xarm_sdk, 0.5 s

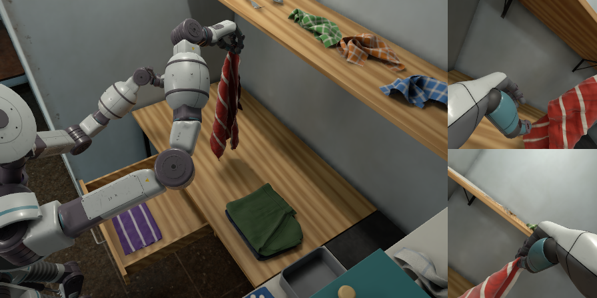R 955 38 1494, 53 -1 -84, 84 9 53, 0, tips 22 53 154, 33 65 156, 7 60 153. L 891 276 1154, 27 -88 -39, -96 -26 -6, 43, tips 22 -26 153, 30 -89 155, 6 -89 154. Base. Camera 235 -977 2212, 39 58 -71, 84 -54 2
right.set_servo_cartesian([954.7, 38.4, 1493.8, 147.8, 3.6, 94.2])
right.set_gripper_position(0)
right.move_thumb(21.8, 52.8, 153.5)
right.move_index(32.8, 64.6, 155.6)
right.move_middle(7.2, 60.2, 153.3)
left.set_servo_cartesian([890.7, 275.7, 1154.4, -171.0, -66.7, -82.9])
left.set_gripper_position(305)
left.move_thumb(21.7, -26.1, 153.2)
left.move_index(29.8, -89.0, 154.6)
left.move_middle(5.7, -89.4, 154.5)
base.move(0.0, 0.0, 0.0)

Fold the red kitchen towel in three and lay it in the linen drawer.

right.set_servo_cartesian([954.4, 38.5, 1494.1, 147.8, 3.6, 94.1])
right.move_thumb(24.7, 84.2, 139.4)
right.move_index(28.4, 41.6, 145.4)
right.move_middle(7.1, 52.0, 149.4)
left.set_servo_cartesian([876.0, 299.5, 1156.9, -176.7, -71.2, -75.8])
left.set_gripper_position(303)
left.move_thumb(21.8, -25.4, 153.3)
left.move_index(29.8, -88.9, 154.6)
left.move_middle(5.7, -89.3, 154.5)
base.move(0.1, 0.0, 0.0)
